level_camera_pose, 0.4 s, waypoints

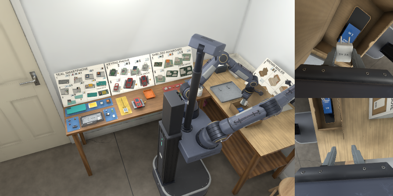R 937 1131 1080, -7 98 21, 95 0 32, 40. L 782 1306 1276, 0 100 0, -68 0 -73, 39. Base. Camera 1423, -1 70 71, 100 1 0
R734783520493598521595500532040 L695827569500600500432500427039 B500500500

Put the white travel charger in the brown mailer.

L702830546500600499406500466029
